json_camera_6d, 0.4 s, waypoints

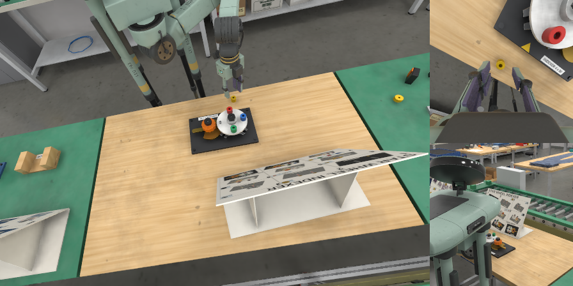R 68 -208 809, 13 48 86, -76 61 -23, 44. Base. Camera 674, -14 -48 -86
{"arm": {"position": [0.068, -0.208, 0.809], "rotation": [0.637, 0.627, -0.448, -0.759, 0.610, -0.226], "gripper": 0.044}, "base": [0.000, 0.000, 0.000]}

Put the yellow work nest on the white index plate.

{"arm": {"position": [0.074, -0.193, 0.838], "rotation": [0.637, 0.623, -0.453, -0.757, 0.617, -0.215], "gripper": 0.044}, "base": [0.000, 0.000, 0.000]}
